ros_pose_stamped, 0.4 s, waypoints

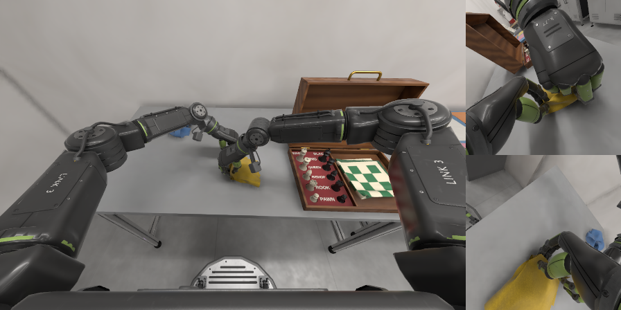R 450 3 34, 11 -13 -99, 3 99 -13, 0, tips 16 41 123, 24 57 125, 6 56 124, -10 43 56, -22 42 51. L 537 5 33, -9 -12 -99, 2 99 -12, 0, tips 17 -44 122, 24 -57 124, 6 -57 124, -10 -43 56, -22 -42 51. Base. Head 0 49. Camera 102 0 531, 66 0 -75, 0 -100 0
right_pose: {position: {x: 0.4504, y: 0.0033, z: 0.0344}, orientation: {x: 0.012, y: 0.996, z: -0.064, w: 0.054}}
right_gripper: {position: 0.0004}
right_thumb: {thumb_x: 0.0155, thumb_y: 0.0411, thumb_z: 0.1227}
right_index: {index_x: 0.0242, index_y: 0.0568, index_z: 0.1246}
right_middle: {middle_x: 0.0062, middle_y: 0.0562, middle_z: 0.1237}
right_ring: {ring_x: -0.0101, ring_y: 0.0430, ring_z: 0.0557}
right_little: {little_x: -0.0218, little_y: 0.0421, little_z: 0.0508}
left_pose: {position: {x: 0.5375, y: 0.0045, z: 0.0330}, orientation: {x: -0.014, y: -0.997, z: 0.059, w: 0.047}}
left_gripper: {position: 0.0000}
left_thumb: {thumb_x: 0.0168, thumb_y: -0.0438, thumb_z: 0.1218}
left_index: {index_x: 0.0236, index_y: -0.0569, index_z: 0.1243}
left_middle: {middle_x: 0.0062, middle_y: -0.0569, middle_z: 0.1235}
left_ring: {ring_x: -0.0101, ring_y: -0.0428, ring_z: 0.0558}
left_little: {little_x: -0.0219, little_y: -0.0418, little_z: 0.0509}
base: {forward: 0.0000, left: 0.0000, turn_left: 0.000}
head: {pan: -0.001, tilt: 0.850}

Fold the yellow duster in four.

right_pose: {position: {x: 0.4504, y: 0.0068, z: 0.0268}, orientation: {x: 0.011, y: 0.996, z: -0.075, w: 0.056}}
right_gripper: {position: 0.0000}
right_thumb: {thumb_x: 0.0181, thumb_y: 0.0613, thumb_z: 0.1135}
right_index: {index_x: 0.0219, index_y: 0.0464, index_z: 0.1205}
right_middle: {middle_x: 0.0056, middle_y: 0.0473, middle_z: 0.1195}
right_ring: {ring_x: -0.0102, ring_y: 0.0433, ring_z: 0.0554}
right_little: {little_x: -0.0211, little_y: 0.0419, little_z: 0.0511}
left_pose: {position: {x: 0.5375, y: 0.0086, z: 0.0252}, orientation: {x: -0.015, y: -0.996, z: 0.069, w: 0.047}}
left_thumb: {thumb_x: 0.0184, thumb_y: -0.0609, thumb_z: 0.1138}
left_index: {index_x: 0.0217, index_y: -0.0473, index_z: 0.1203}
left_middle: {middle_x: 0.0059, middle_y: -0.0492, middle_z: 0.1195}
left_ring: {ring_x: -0.0107, ring_y: -0.0423, ring_z: 0.0563}
left_little: {little_x: -0.0215, little_y: -0.0418, little_z: 0.0509}
base: {forward: 0.0000, left: 0.0001, turn_left: 0.000}
